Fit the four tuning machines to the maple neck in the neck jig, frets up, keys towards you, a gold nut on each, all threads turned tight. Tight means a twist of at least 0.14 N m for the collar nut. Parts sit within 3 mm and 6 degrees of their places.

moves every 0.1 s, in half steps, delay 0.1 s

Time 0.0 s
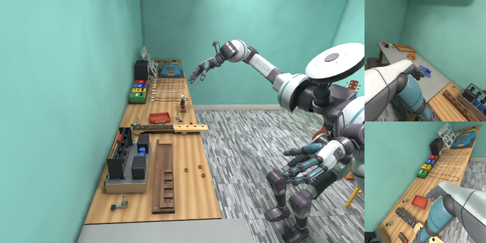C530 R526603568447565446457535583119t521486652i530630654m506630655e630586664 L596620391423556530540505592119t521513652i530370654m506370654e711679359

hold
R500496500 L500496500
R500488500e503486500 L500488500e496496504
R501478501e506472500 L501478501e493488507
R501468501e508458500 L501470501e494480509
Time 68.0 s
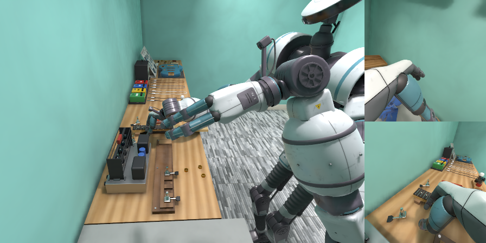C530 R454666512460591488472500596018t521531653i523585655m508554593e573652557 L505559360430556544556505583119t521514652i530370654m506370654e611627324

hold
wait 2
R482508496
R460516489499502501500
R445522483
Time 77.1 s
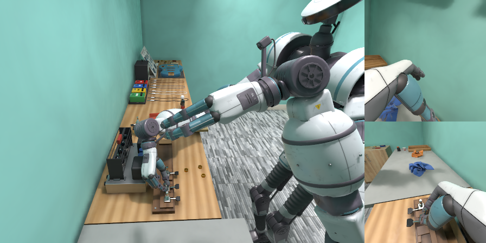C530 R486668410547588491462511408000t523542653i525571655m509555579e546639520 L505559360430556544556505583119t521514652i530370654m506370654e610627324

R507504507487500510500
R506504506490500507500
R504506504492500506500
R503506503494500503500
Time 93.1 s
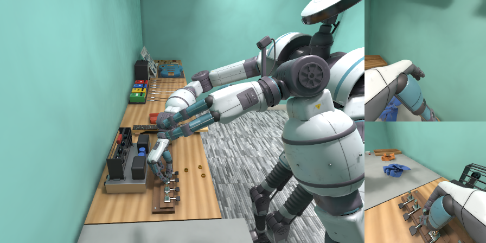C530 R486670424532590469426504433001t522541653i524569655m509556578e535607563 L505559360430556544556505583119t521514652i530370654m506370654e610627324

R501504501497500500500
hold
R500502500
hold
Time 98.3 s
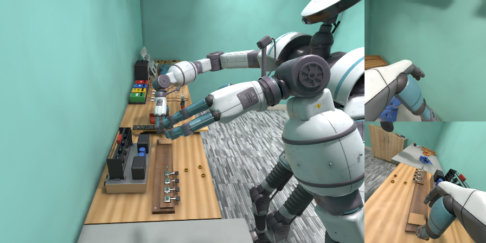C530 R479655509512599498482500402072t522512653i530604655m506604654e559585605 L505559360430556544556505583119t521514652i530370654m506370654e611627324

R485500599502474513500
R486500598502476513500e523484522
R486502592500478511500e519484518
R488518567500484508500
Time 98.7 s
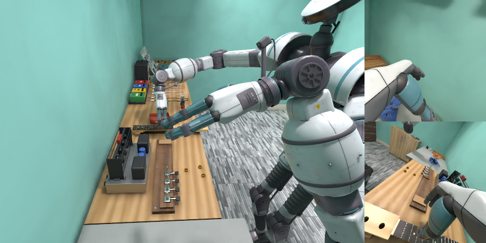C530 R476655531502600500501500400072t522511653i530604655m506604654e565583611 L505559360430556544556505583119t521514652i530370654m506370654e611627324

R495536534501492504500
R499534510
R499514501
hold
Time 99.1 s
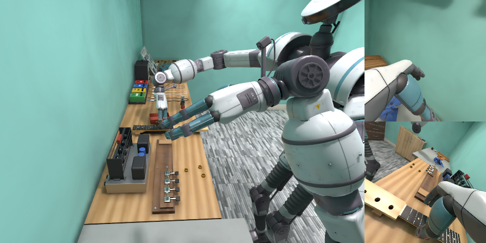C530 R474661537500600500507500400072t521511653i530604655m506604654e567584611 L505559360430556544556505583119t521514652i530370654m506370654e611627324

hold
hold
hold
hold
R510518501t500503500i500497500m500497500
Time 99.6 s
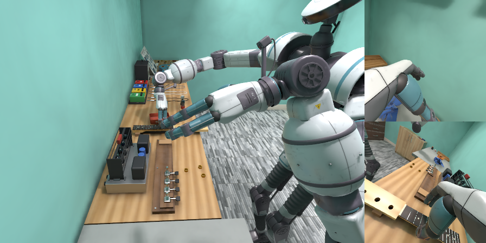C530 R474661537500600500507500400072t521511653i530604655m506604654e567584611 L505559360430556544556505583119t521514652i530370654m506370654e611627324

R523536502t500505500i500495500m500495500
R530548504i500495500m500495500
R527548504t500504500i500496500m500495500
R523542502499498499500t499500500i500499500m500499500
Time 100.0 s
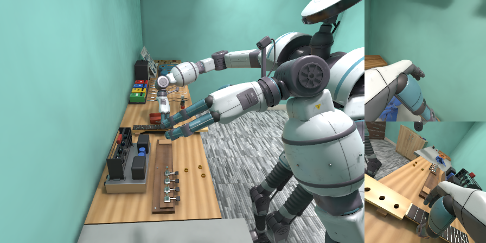C530 R479668538500600500507500400063t522516653i530599655m506600654e569585612 L505559360430556544556505583119t521514652i530370654m506370654e611627324

R518530501t500504500i500497500m500499500
R508516500500500500500t500501500i500499500m500499500
R503506500m500499500
Rt500501500
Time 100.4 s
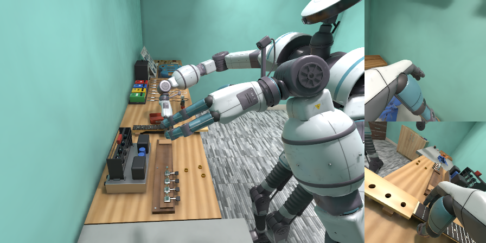C530 R482674538500600500507500400059t521518653i529597655m506598654e571587613 L505559360430556544556505583119t521514652i530370654m506370654e611627324

Rt500501500
Ri500498500m500498500
Rt500504500i500495500m500495500
Rt500505500m500495500
Ri500495500m500495500
Rt500504500i500495500m500495500
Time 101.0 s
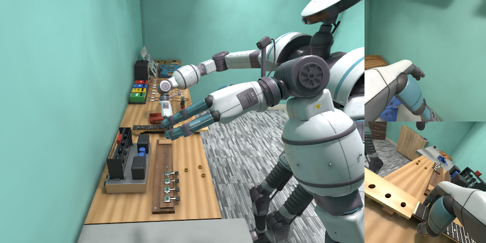C530 R482674538500600500507500400051t522521653i529593655m506593654e571587613 L505559360430556544556505583119t521514652i530370654m506370654e611627324

Rt500504500i500495500m500495500
Rt500504500i500495500m500495500
Rt500505500i500495500m500495500
Rt499500500i500495500m499500500
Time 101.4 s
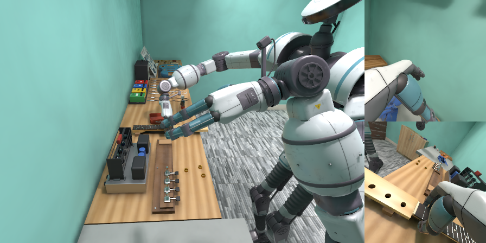C530 R482674538500600500507500400041t522526654i529587655m506588655e571587613 L505559360430556544556505583119t521514652i530370654m506370654e611627324

Rt500506499i500496499m500498499
Rt501520496i500489497m500494498
Rt503533490i500481494m501490496
R500496500t503535489i500479493m500489496
R500478500t503535489i500477493m500487496
R501456499
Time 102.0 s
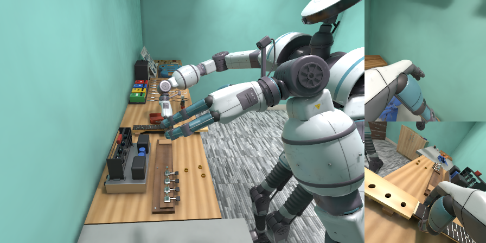C530 R482674538500600500507500400036t522529653i530585654m506586654e571587613 L505559360430556544556505583119t521514652i530370654m506370654e611627324

R504434493500502500500e506468514
R510424484500508500500
R522422460500522500500
R537430436499538499500
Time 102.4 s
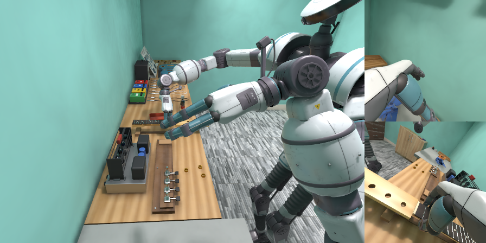C530 R483662537500600500505500400036t522529653i530584654m505586654e572582616 L505559360430556544556505583119t521514652i530370654m506370654e610628324

R547456417500548497500
R548478410500552500500
R539492410499550501500
R531498416497546500500
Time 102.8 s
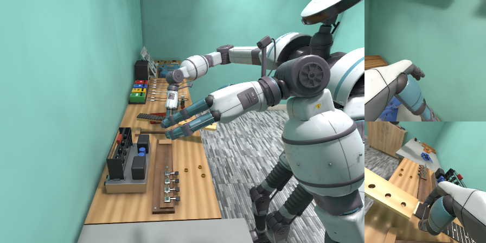C530 R492652520501600501472501404036t522529653i530584654m505586654e578577620 L505559360430556544556505583119t521514652i530370654m506370654e610627324

R523500416499544499500
R515500415499544499500
R508498411499548501500e467562462
R498500407499552501500e458582448
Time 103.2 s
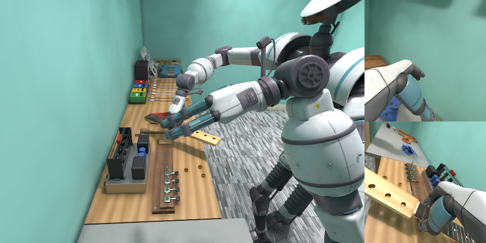C530 R497652502501600500441501419036t522529653i530584654m505586654e574580617 L505559360430556544556505583119t521514652i530370654m506370654e610627324

R488500403499554501500
R476498399499554501500
R466500397500554500500
R460500397500554500500
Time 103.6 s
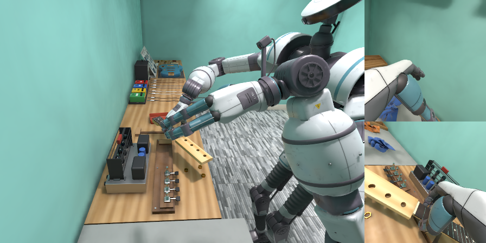C530 R495652482501600498415500448036t522529653i530584654m505586654e562597603 L505559360430556544556505583119t521514652i530370654m506370654e610627324

R456500402501550501500
R457500412501546501500e431548378
R465508430501536501500
R479524458501522501500
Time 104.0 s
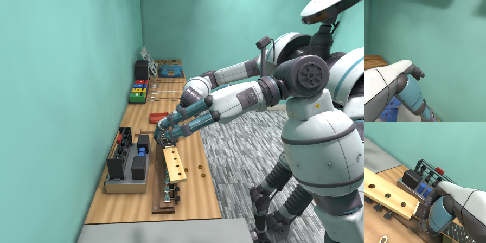C530 R487652463501600497402500479036t522529653i530584654m505586654e547611578 L505559360430556544555505583119t521514652i530370654m506370654e610627324

R493534482501510501500
R499522499
hold
hold
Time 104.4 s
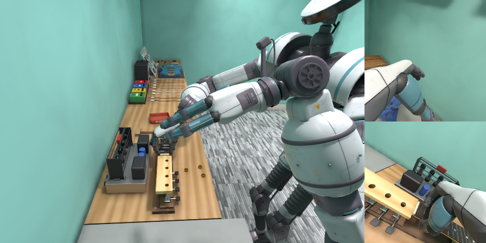C530 R482657456500600498400500493036t522529653i530584654m505586654e544616570 L505559360430556544556505583119t521514652i530370654m506370654e610627324

R501500499
hold
hold
hold
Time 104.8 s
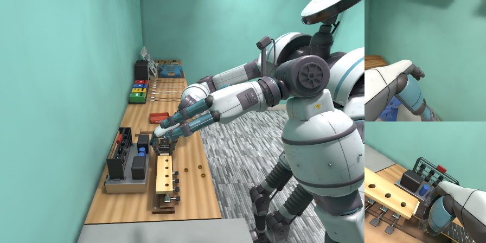C530 R482657456500600498400500493036t522529653i530584654m505586654e544616570 L505559360430556544556505583119t521514652i530370654m506370654e610627324

hold
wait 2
R500500500501500499500
R501504499
R501508499503498497500
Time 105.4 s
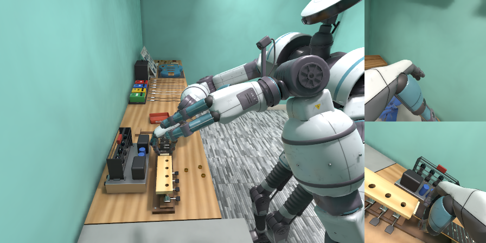C530 R482657456500600498400500493036t522529653i530584654m505586654e544616570 L505559360430556544556505583119t521514652i530370654m506370654e610627324

R501510499
R499508499
R501510499
R501510499t504535489
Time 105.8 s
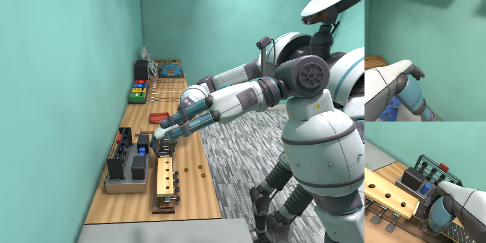C530 R482660455501600499400501492036t522529653i530584654m505586654e544617569 L505559360430556544556505583119t521514652i530370654m506370654e610627324

R500510500
R500508500
R501508501
R501508501
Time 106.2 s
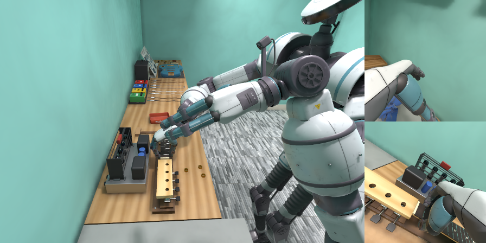C530 R483662455501600499400501492036t522529653i530585655m505586654e544618569 L505559360430556544556505583119t521514652i530370654m506370654e610627324

R499508501
R500510500
R500508500
R500508500e499498501
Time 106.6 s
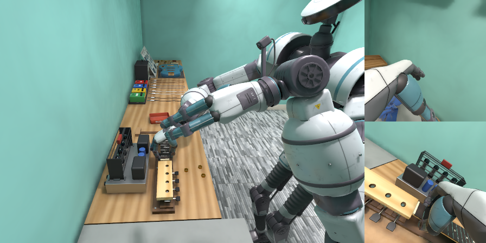C530 R483665455502600499400501492036t522529653i530585655m505586654e545619569 L505559360430556544556505583119t521514652i530370654m506370654e610627324

R500506500e499498501
R500508500e501500499
R500508500e501502499
R503508500e501502499
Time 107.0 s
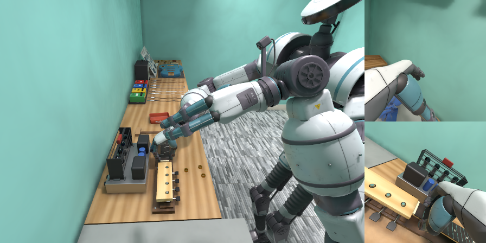C530 R482666455501600499400501492036t522529653i530585655m505586654e545619569 L505559360430556544556505583119t521514652i530370654m506370654e610627324

R503512500
R500508500
R500510500
R500508500
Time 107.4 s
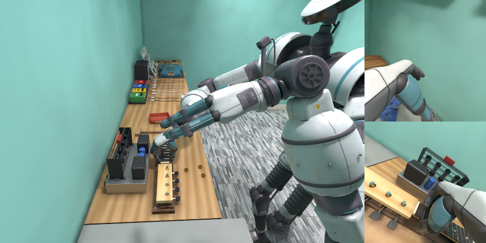C530 R483669455501600499400501492036t522529653i530585654m505586654e546620569 L505559360430556544556505583119t521514652i530370654m506370654e610627324

R500506500
R500506500
R500506500
hold
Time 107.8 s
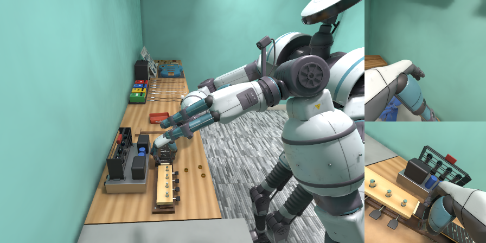C530 R483671455502600499400501492036t522529653i530585655m505585654e546621569 L505559360430556544556505583119t521514652i530370654m506370654e610627324

R500500500
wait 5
R500500500500498500500t501518496i499488497m501494498
Rt499500500i500499500m500499500
Rt500499500i500501500m500501500
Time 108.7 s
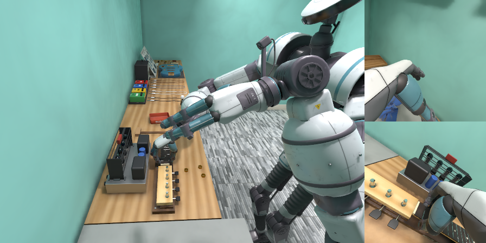C530 R483671455501600499400501492036t523528653i530585655m506585654e547621569 L505559360430556544556505583119t521514652i530370654m506370654e610627324

R500500500500502500500
R500500500500500500500t500501500i500501500m500501500
R500500500500498500500t500500499i500501500m500502500
R499496501t500497500i500505500m500505500
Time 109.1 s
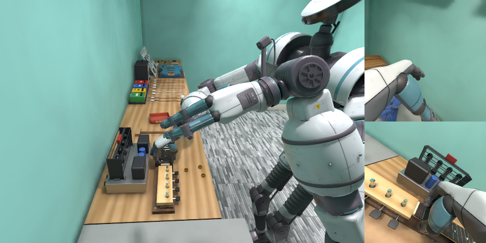C530 R483671455501600499400501492040t522526654i530586655m506587654e547621569 L505559360430556544556505583119t521514652i530370654m506370654e610627324

R499488501t499493500i500509500m500508500
R500478500t499490500i500511500m500510500
R501468499t499491500i500511500m500511500
R507458498t500492500i500509500m500509500e489480503
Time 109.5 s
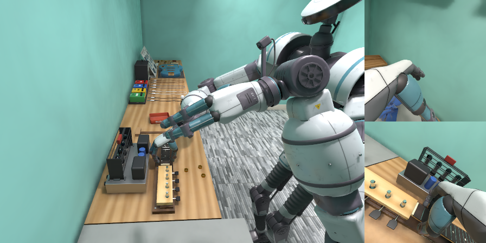C530 R483669455501600499400501491055t522519653i530595655m505595654e546620569 L505559360430556544556505583119t521514652i530370654m506370654e610627324

R517452500
R538464504
R557478505
R561486506
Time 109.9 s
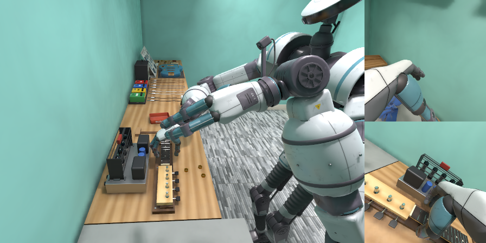C530 R487660456501600499400501491071t522512653i530604655m505604654e545617570 L505559360430556544556505583119t521514652i530370654m506370654e611627324

R554488505
R533496501
hold
R499500499
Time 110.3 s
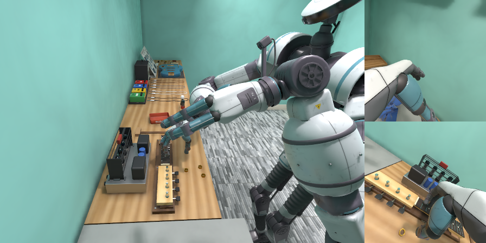C530 R498658457501600499400500491072t522512653i530604655m505604654e548618573 L505559360430556544556505583119t521514652i530370654m506370654e611627324

hold
hold
Rt500497500i499504500m500494498
Rt500490501i497513501m501478487
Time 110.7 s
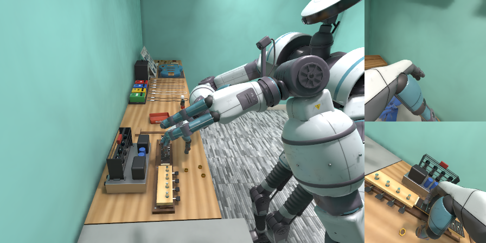C530 R498658456501600499400501491072t522512653i530604655m505604654e547618573 L505559360430556544556505583119t521514652i530370654m506370654e611627324

Rt500481500i494516500m502455462
R500500500t500481499i493520498m502460452
Rt500485497m502478456
Rt500493498m501494476
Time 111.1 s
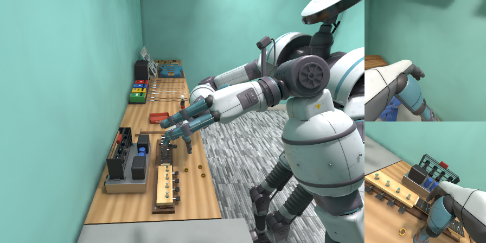C530 R498658456501600499400501491077t521493654i524622655m507560618e547618573 L505559360430556544556505583119t521514652i530370654m506370654e611627324

Rm501499490
hold
hold
R514500494501504501500t500507502i499491502m500500499e496502493
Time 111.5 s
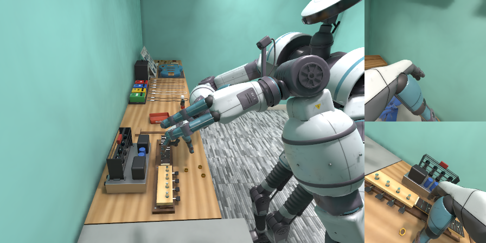C530 R498658456501600499400501491085t521487652i522629653m509554594e547618573 L505559360430556544556505583119t521514652i530370654m506370654e611627324

R528504488501510501500t500511502i499488502e494510483
R534512485501512501500t500513501i500486501
R529520487501510501500t500512500i500489500
R524526490500508500500t500510500i500490500
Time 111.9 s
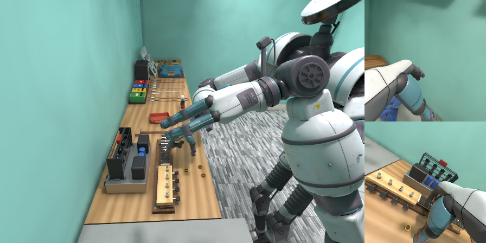C530 R503660454500600500400500498065t522499654i521615655m509555593e547621570 L505559360430556544556505583119t521514652i530370654m506370654e610627324

R521532493500508500500t500509500i500490498
R518534495501508501500t500509499i501489492
R515534493501506501500t501510493i502490487
R513536493500504500500t502510487i503491484
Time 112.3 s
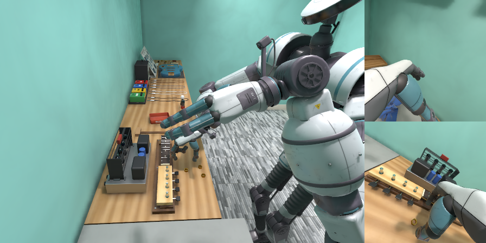C530 R507666453499600500400499504045t522511653i522599649m509555593e549626567 L505559360430556544556505583119t521514652i530370654m506370654e610627324

R510538496500504500500t502510483i502491489e507512496
R507536498t501507486i501491494
R503536500t500507492i501491498
R501538501t500508497i501494500
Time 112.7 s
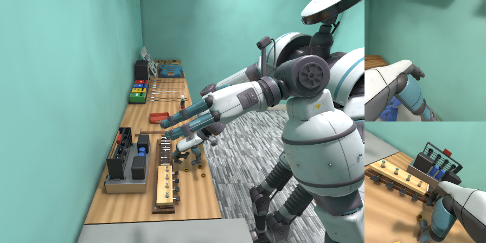C530 R509674451499600500400499506027t524524635i525588635m509555593e551629565 L505559360430556544556505583119t521514652i530370654m506370654e610627324

R501536501t500505500i500499500
R501522499t501502499i501496498m500500498
R500508500t500499500i500499500m499500500
Rt500502500m500500501
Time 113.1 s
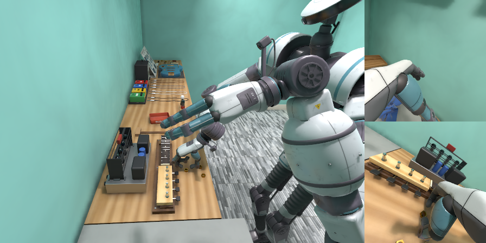C530 R509680451499600500400499506018t524530633i526582634m509555592e553631565 L505559360430556544556505583119t521514652i530370654m506370654e610627324

Rt500504500m500500501
Rt500502500i500498500
Rt501508497i502491497m500500497
Rt500501500i500501500m500499500
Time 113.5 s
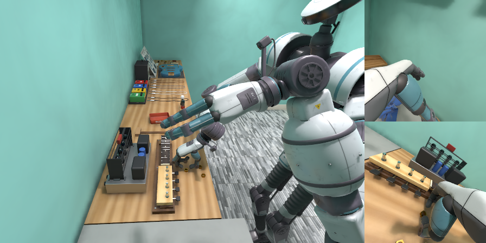C530 R509680452499600500400499506015t524532633i526581635m508554593e553631565 L505559360430556544556505583119t521514652i530370654m506370654e610627324

Rm500500501
hold
hold
hold
R500502500500502500500
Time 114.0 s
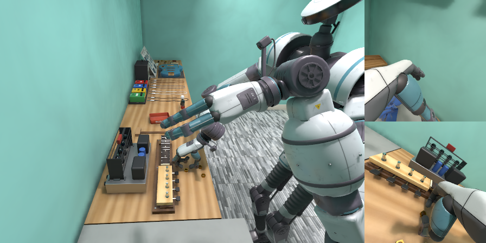C530 R509680452499600500400499506015t524533633i526583635m508554593e553631565 L505559360430556544556505583119t521514652i530370654m506370654e610627324

R500508500500506500500
R500512500500508500500
R501512499500508500500
R501510499
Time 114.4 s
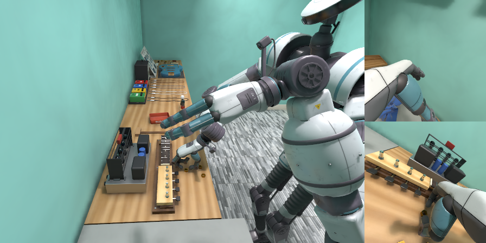C530 R509682452500600500401500510015t524533633i526583635m508554593e554633564 L505559360430556544556505583119t521514652i530370654m506370654e610627324

R500510500500502500500
R500508500
R499506499
R500506500
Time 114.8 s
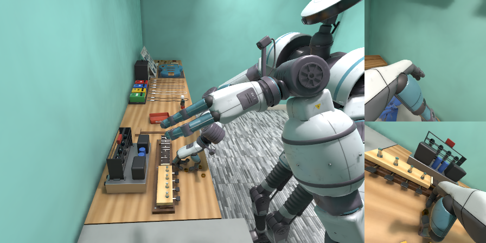C530 R509684452500600500401500512015t524533633i526583635m508554593e555634564 L505559360430556544556505583119t521514652i530370654m506370654e610627324

Re497494500
R500504500
hold
R500504500
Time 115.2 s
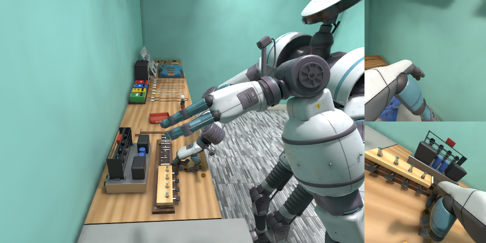C530 R509685451499600500401499512015t524533633i526583635m508554593e554633564 L505559360430556544556505583119t521514652i530370654m506370654e611627324

R500500500i500500501 L500498500
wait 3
Ri500499500
hold
Rt500503500i500497500
R500500500500498500500t500505500i501495500
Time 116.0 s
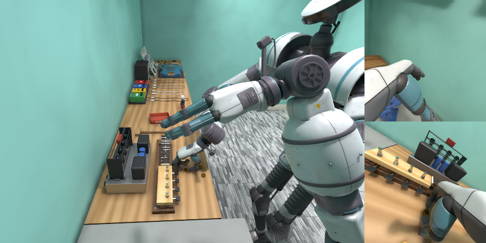C530 R509685452499600500401499512014t524533633i526582635m508554593e554633564 L505559360430556544556505583119t521514652i530370654m506370654e610627324

R500500500500496500500
R500500500500494500500i501495500
R500500500500494500500i500495500
R500500500500496500500t500501500i500495500
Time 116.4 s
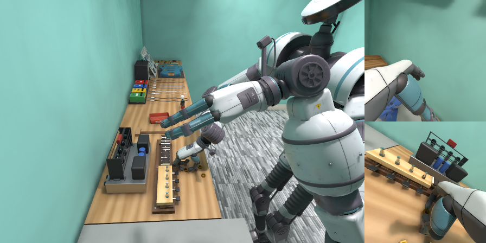C530 R509685452499600500400499509007t525538633i527577635m508554593e554633564 L505559360430556544556505583119t521514652i530370654m506370654e610627324

R500500500500496500500t500498500i499500500
R500500500500496500500t500500499i500499499m500500499
R500500500500494500500t500503498i500498498m500499496
Rt500504498i501496498
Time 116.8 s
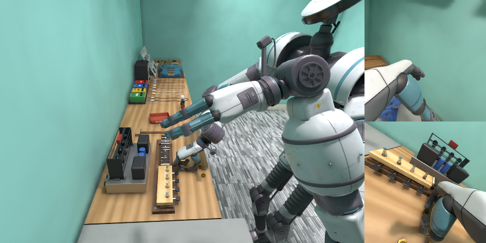C530 R509685451499600500400499505007t524537633i527575635m508554592e554632565 L505559360430556544556505583119t521514652i530370654m506370654e610627324

R500492500500496500500m500500496
R500476500t501505499i501495499m500500496
R499454499500498500500m500500496
R497434492500496500500m500500496e477476498
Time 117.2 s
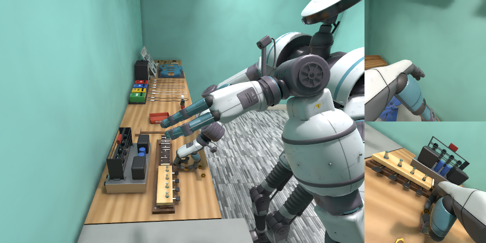C530 R509681451499600500400499503004t524539632i527574635m509554587e554631566 L505559360430556544556505583119t521514652i530370654m506370654e610627324

R491424480500488500500t500505499i501494498m500500496e467468491
R484424462501478499500m500500496e461466482
R479436449500470497500m500500496e461468477
R476452441499466499500e463470475
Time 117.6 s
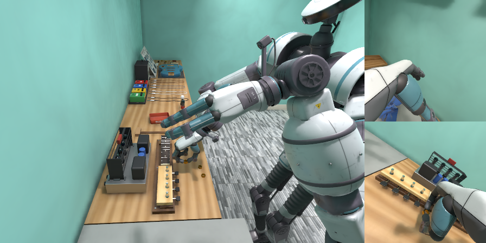C530 R507665446499600500400499491004t524539633i527573636m509554582e548625564 L505559360430556544556505583119t521514652i530370654m506370654e610627324

R476470441499466499500t501506498m500501498
R476484441500464500500
R475492442499464501500
R476500441497464500500
